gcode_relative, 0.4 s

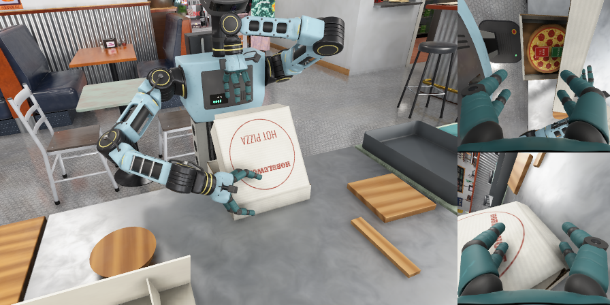R 493 -74 89, -2 86 -50, 49 -43 -76, 87, tips 18 -52 131, 19 51 131, -19 52 131, -19 -52 131. L 234 -9 295, 13 1 -99, 99 1 13, 81, tips 19 49 131, 19 -48 131, -19 -48 131, -19 49 131. Base. Camera 1126 -335 622, -83 26 -50, 33 94 -5

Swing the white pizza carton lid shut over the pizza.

T1 G91 G1 X-11.5 Y0.4 Z-2.1 A-0.4 B-11.0 C0.6 S87.0
T1 M100 (ring) 0.0 1.0 -0.3
T2 G91 G1 X1.0 Y-0.9 Z-15.4 A-0.1 B-0.3 C0.0 S80.4
